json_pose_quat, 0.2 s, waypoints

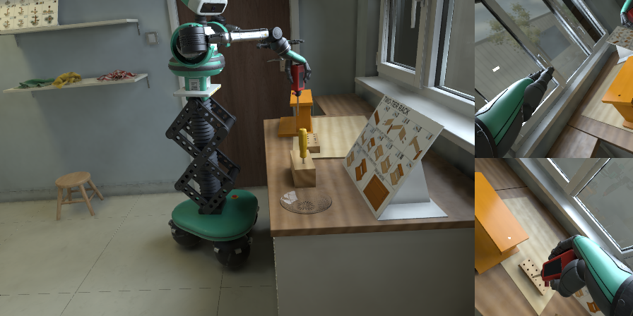R 491 -268 1038, -3 1 -100, 92 39 -2, 34, tips 0 22 122, 23 67 125, 6 74 126, -13 79 122, -27 69 110. L 462 342 1079, 54 -33 -78, -61 48 -63, 29, tips 55 -104 74, 27 -144 97, 4 -153 102, -18 -145 97, -40 -123 85. Base. Camera 519 -1814 1291, -19 92 -36, 98 17 -9
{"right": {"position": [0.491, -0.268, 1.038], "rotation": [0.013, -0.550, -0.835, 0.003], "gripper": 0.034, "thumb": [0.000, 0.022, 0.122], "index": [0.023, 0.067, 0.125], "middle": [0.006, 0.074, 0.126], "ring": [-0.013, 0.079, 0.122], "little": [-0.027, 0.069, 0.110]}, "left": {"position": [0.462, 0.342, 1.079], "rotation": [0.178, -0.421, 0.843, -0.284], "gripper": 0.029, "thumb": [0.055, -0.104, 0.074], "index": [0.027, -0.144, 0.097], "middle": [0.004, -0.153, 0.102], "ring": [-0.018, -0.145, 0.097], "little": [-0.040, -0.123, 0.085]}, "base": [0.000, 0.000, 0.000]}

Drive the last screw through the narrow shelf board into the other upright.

{"right": {"position": [0.509, -0.294, 1.010], "rotation": [0.013, -0.546, -0.838, 0.005], "gripper": 0.019, "thumb": [0.012, 0.069, 0.101], "index": [0.020, 0.043, 0.115], "middle": [0.004, 0.057, 0.120], "ring": [-0.012, 0.072, 0.121]}, "left": {"thumb": [0.056, -0.105, 0.074], "index": [0.026, -0.144, 0.097], "ring": [-0.018, -0.145, 0.098], "little": [-0.040, -0.122, 0.086]}}
